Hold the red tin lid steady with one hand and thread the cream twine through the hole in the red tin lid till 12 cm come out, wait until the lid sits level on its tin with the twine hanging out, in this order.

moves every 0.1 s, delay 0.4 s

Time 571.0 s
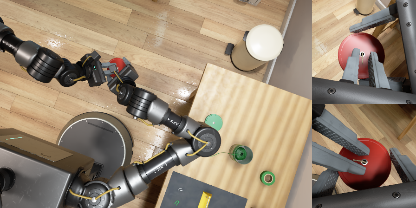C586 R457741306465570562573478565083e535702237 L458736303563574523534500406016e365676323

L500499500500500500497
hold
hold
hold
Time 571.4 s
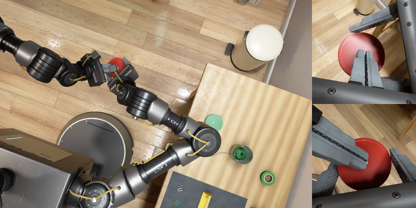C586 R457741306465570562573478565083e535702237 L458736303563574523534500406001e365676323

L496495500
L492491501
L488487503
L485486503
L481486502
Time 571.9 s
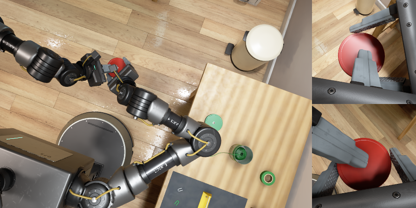C586 R457741306465570562573478565083e535702237 L458736303563574522534500406000e365676323

L477487501
L471491500
L467494499
L466501499
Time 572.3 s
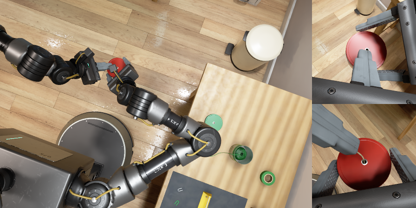C586 R457741306465570562573478565083e535702237 L453730304563574523534500406000e361673324

L469508499
L475518499
L482524500
L488528500
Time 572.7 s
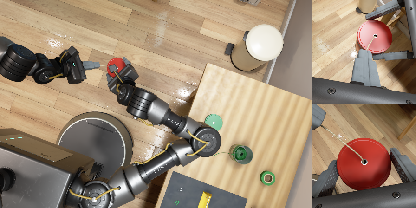C586 R457741306465570562573478565083e535702237 L441727304563574523534500406000e351669326

L492529500
L495525499e498518504
L496518499
L498509499
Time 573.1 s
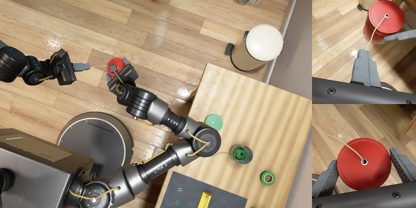C586 R457741306465570562573478565083e535702237 L431736304563574523534500406000e343676329

hold
L500500500
hold
L500500500500500500536
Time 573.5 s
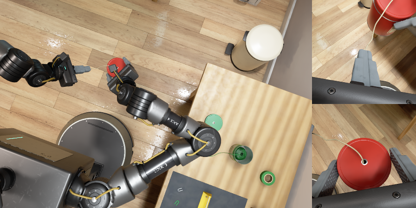C586 R457741306465570562573478565083e535702237 L429744304563574522534500406000e342681330

hold
hold
hold
hold
hold
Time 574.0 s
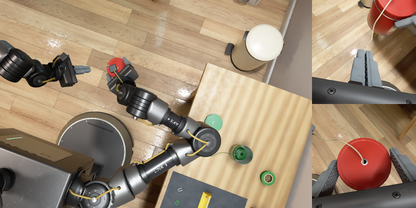C586 R457741306465570562573478565083e535702237 L429744304563574522534500406015e342682330

hold
hold
hold
R506500498500502500500 L496497501500500500503
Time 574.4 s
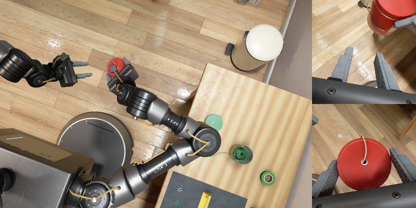C586 R457741306465570562573478565083e535702237 L429744304563574523534500406036e342682330

R515501497500504500500 L491493501500500500513
R528501494500508500500 L484486502
R540502491500512500500 L479481502500500500521
R550503488500515500500 L476479503
R555504487500516500500 L474479502500500500510
R558503487500516500500 L474479503
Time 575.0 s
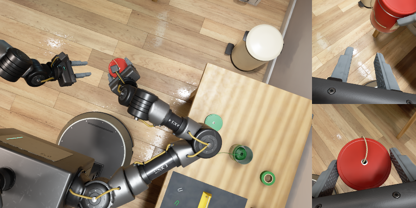C586 R461741305468570563575478562083e538702232 L427742304563574523534500406044e339680330

R558503488500516500500 L475478503500500500509
R558504487500517500500 L475479503
R557504487500517499500 L476480503500500501503e467480490
R557503487500516499500 L482485502e472469485
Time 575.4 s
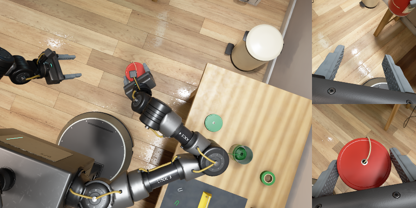C586 R479742301479570568585479548083e542703219 L418735305563574523534500406068e330674329

R557503487500516500500 L488490501e477463482
R557504486501517500500 L494495501e486475487
R558504486501517500500 Le494489494
R557504486500516499500
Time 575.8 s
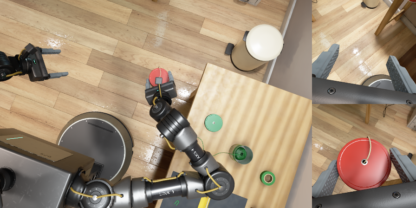C586 R506744295498570571595478524083e546702198 L407725307563574523534500406080e313664325

R558503487500516500500
R557503486500517500500
R558503485500517500500
R556503485500517499500
